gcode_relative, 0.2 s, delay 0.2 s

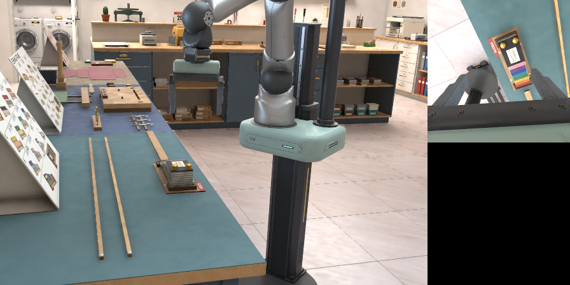R 597 85 207, 0 0 -100, 56 -83 0, 105. Camera 1545 837 471, -78 -57 -28, -60 80 4

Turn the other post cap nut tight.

M2
